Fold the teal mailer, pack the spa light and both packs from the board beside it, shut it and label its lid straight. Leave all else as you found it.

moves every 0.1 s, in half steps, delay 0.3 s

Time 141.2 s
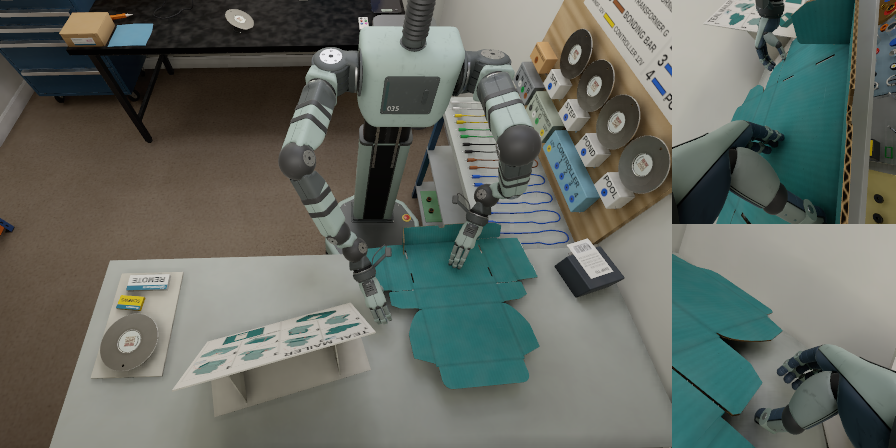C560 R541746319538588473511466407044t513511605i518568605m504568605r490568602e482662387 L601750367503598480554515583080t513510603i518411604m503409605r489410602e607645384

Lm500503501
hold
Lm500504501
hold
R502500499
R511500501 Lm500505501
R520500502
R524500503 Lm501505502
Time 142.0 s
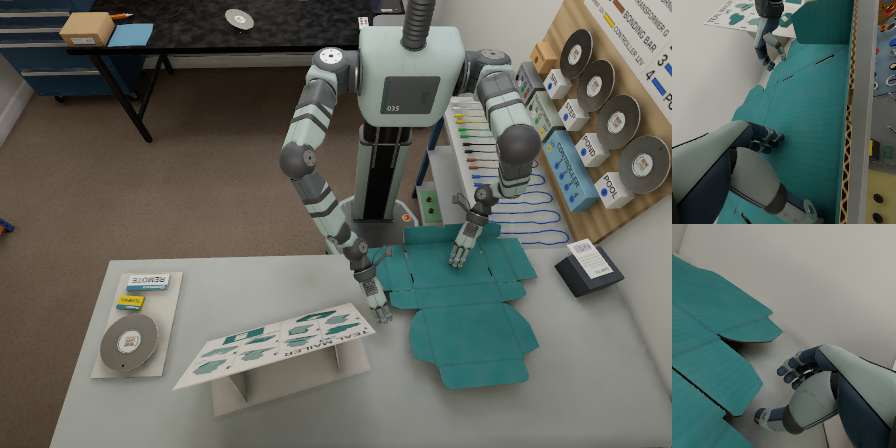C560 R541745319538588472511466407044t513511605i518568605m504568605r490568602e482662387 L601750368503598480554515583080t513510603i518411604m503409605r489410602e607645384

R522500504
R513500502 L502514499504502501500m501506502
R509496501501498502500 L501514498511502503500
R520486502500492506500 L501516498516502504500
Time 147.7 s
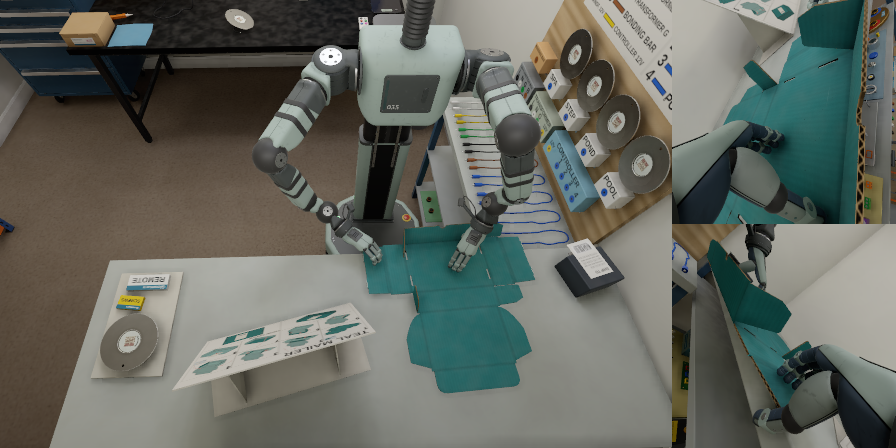C560 R533752365541585466565447445046t513509605i518568605m504568605r490568602e463670397 L601750366498600500554501584080t513510603i518411604m503410605r489410602e604639385

Rt498505499
hold
Rt498505499
hold
hold
hold
Lm500496501
hold
Rt498505500
hold
Rt497505500
R503500495
hold
hold
Lm499497501
hold
hold
hold
hold
Rt498504500
hold
hold
hold
Lm499497502
hold
hold
hold
hold
hold
hold
hold
Lm500497501
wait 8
Lm499497500
hold
hold
hold
Lm499497502
R503498495t497504499
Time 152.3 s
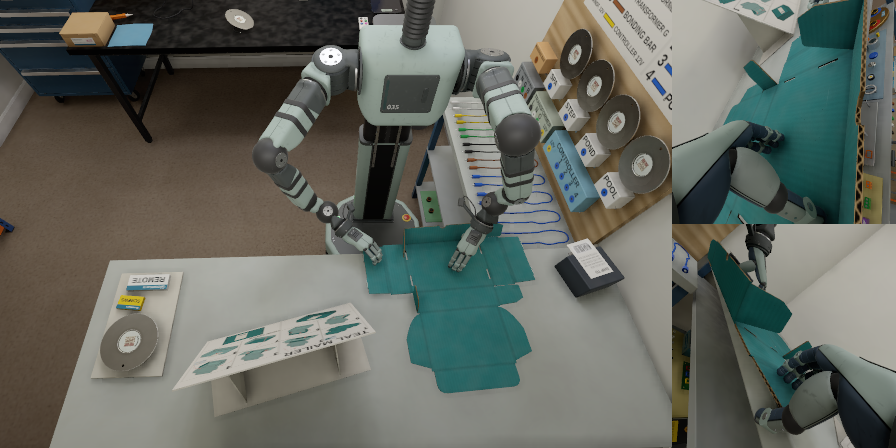C560 R534752365541585466565447445044t513511605i518568605m504568605r490568602e463670397 L601750366498600500554501584080t513510603i518411604m503410604r489410602e604639384

R503482495
R504464493501500502500
R508446491504500505500 Lm500497502
R512432492507500510500t498505500
R520430496510498512500
R531432499510498512500
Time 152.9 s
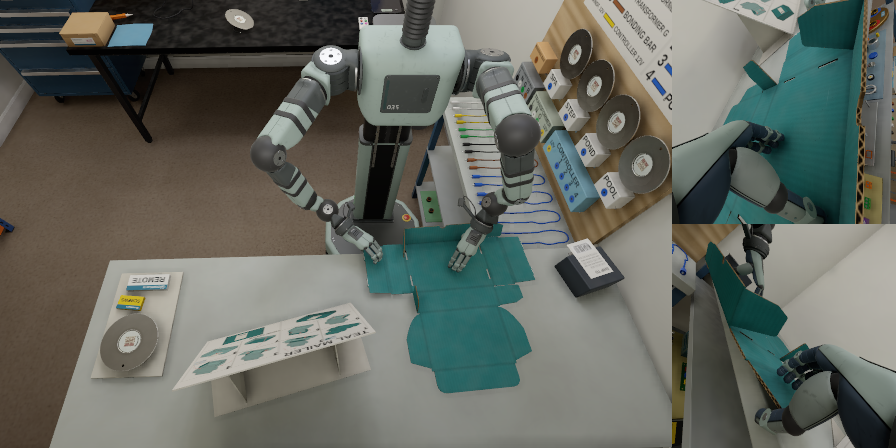C560 R534749365540585466565447445044t512511604i518568605m504568605r490568602e462667397 L601750366498600501554501584080t513510603i518411604m503410605r489410602e604639385

R542440500510500512500t501501500 Lm499498502
R549446502509500510500
R557452501509500510500t502500500
R561460502508500512500t502500500e559440486
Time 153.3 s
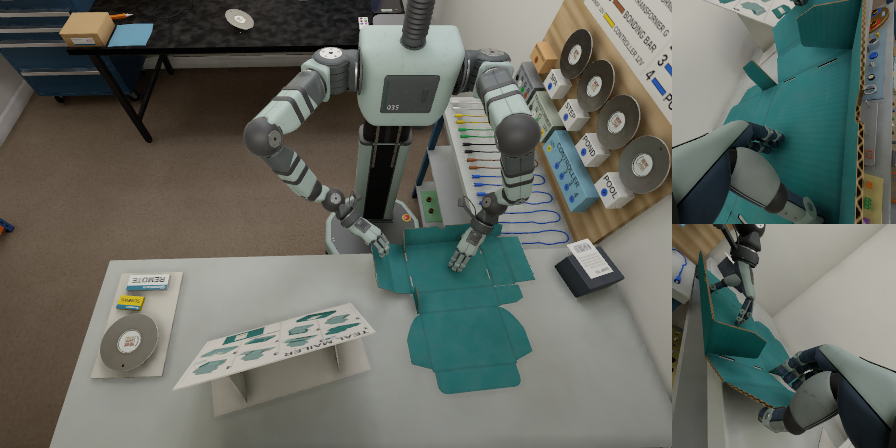C560 R538734364534590472569456442041t510514604i518568605m504568605r490568602e463649395 L601750366498600500554501584080t513510603i518411604m503410605r489410602e604639385

R565472501507500510500t503500500
R565482501509500510500t503500500
R561488502509500508500t503500500 Lm499499502
R553492503506500506500t503500501
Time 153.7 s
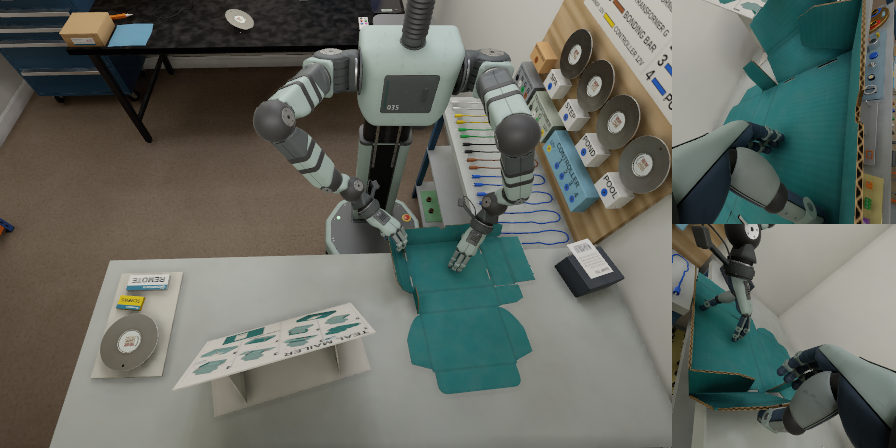C560 R549723365527594477572465440042t511513604i518568605m504568605r490568602e473634392 L601750366498600500554501584080t513510603i518411604m503410605r489410602e604639384

R532496501504500505500
R512500498t502500501
Rt502500500 Lm499499502
hold
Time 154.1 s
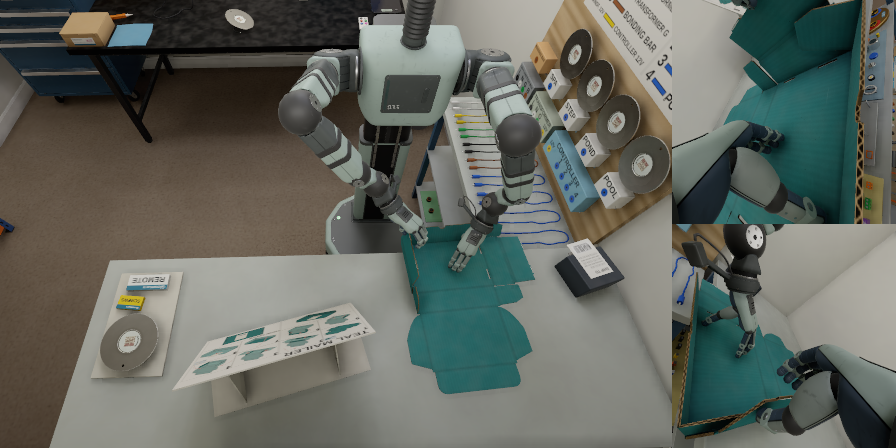C560 R562720366521596483574473438044t512512604i518568605m504568605r490568602e488627389 L601750366498600500554501584080t513510603i518411604m503410605r489410602e604639384

hold
hold
hold
R499504498 Lm499499502
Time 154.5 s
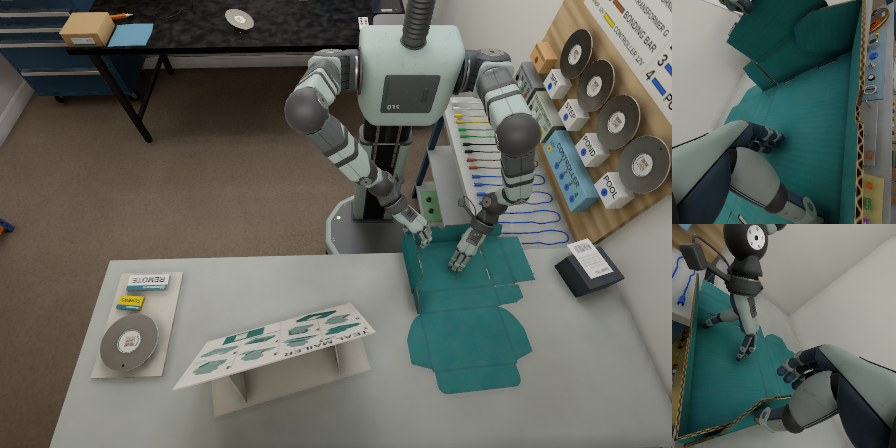C560 R563720366520597483574474438044t513511605i518568605m504568605r490568602e490626389 L601750366498600500554501584080t513510603i518411604m503410605r489410602e604639384

Rt501501499
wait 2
Rt500501500
Lm499500502
hold
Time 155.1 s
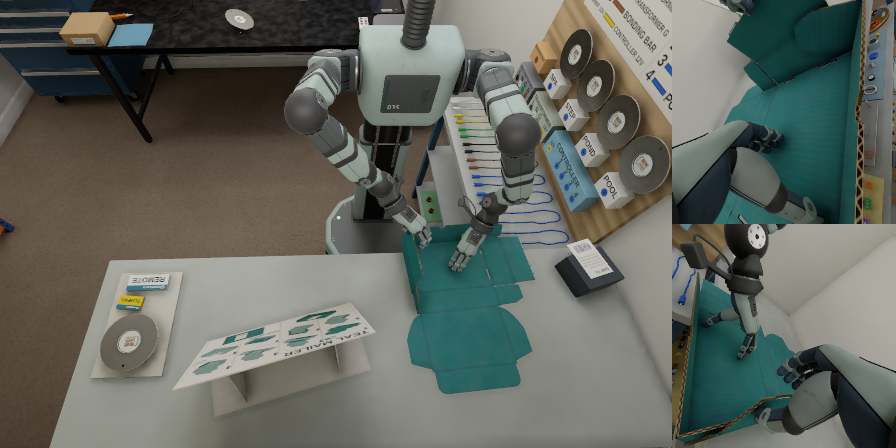C560 R563721366520597483574474438044t513511604i518568605m504568605r490568602e489626389 L601750366498600500554501584080t513510603i518411604m503410605r489410602e604639384

hold
R480506498497500497500
R453512496494500494500
R431518494493500490500
R419520494492500488500t500501501 Lm499500501
R412522493490500488500
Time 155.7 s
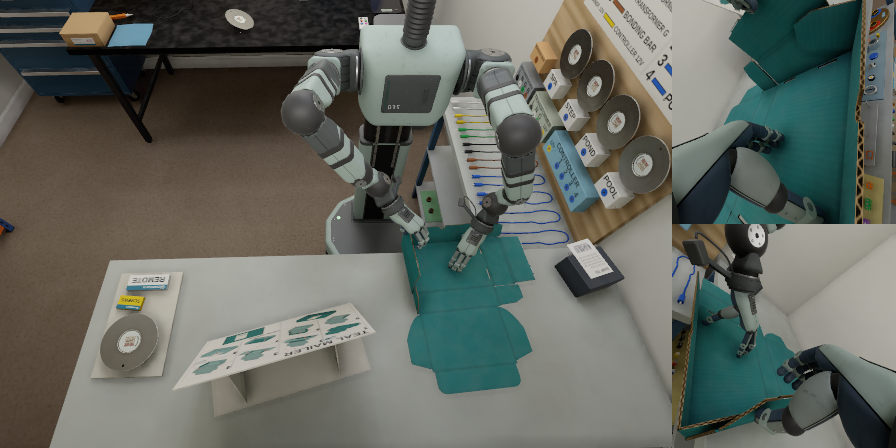C560 R560721366522596482574472439044t513511604i518568605m504568605r490568602e487627389 L601750366498600500554501584080t513510603i518411604m504410605r489410602e604639384

R414518493490500488500
R429490495
R451456496t500500499e449464545
R476458497500500500500e468464533
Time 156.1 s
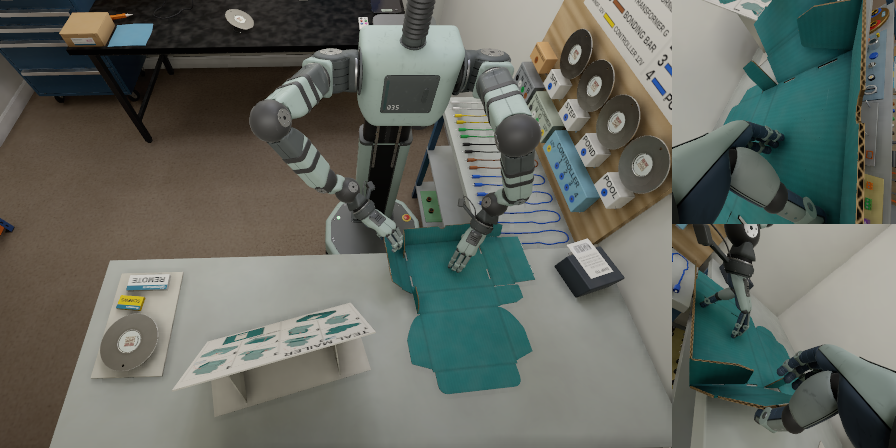C560 R544725365528593476571463440044t513511605i518568605m504568605r490568602e469636393 L601750366498600500554501584080t513510603i518411604m503410605r489410602e604639384

R493482498e491482511 Lm499499502
Re502494499 Lm499500503
hold
hold
